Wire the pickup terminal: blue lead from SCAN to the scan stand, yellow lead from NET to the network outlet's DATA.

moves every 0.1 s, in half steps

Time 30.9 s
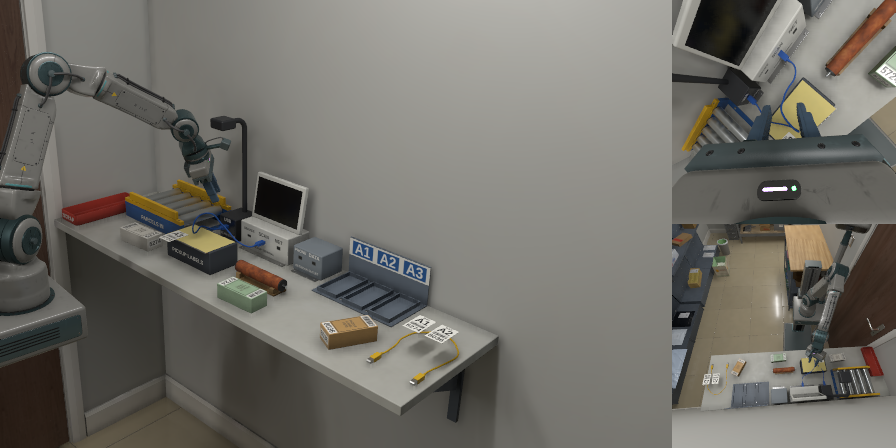C522 R426677723530591527507526404036e338587669

R485492495
hold
R499500502
hold
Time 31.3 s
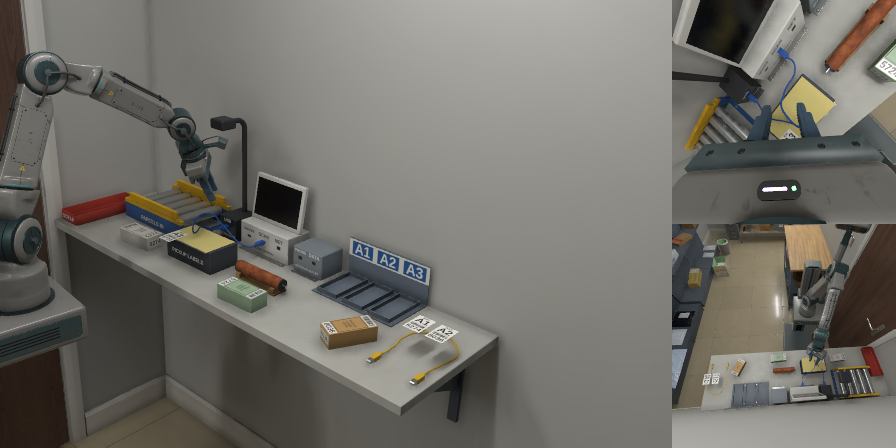C522 R424677722530591527506527404036e337586667

hold
B500500494
B500500483
B500500469
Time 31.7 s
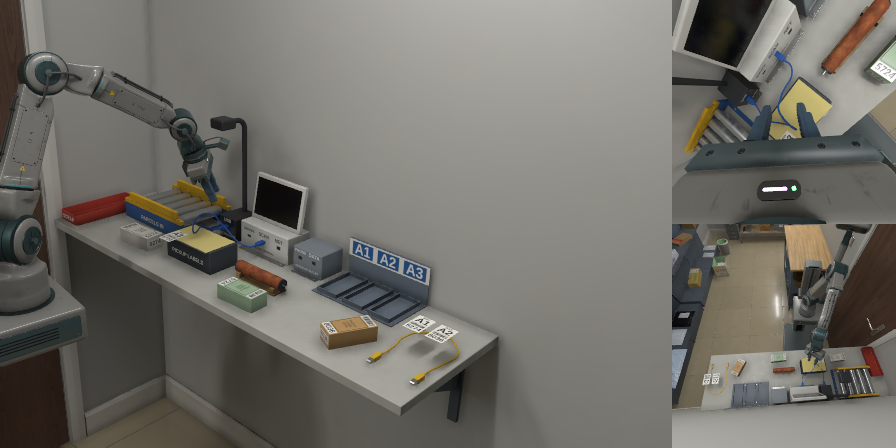C522 R427677719531591526503526404036e338586667

R503500497500502500500 B500500457
B500500447
R501500498 B500500439
R501500498 B500500432
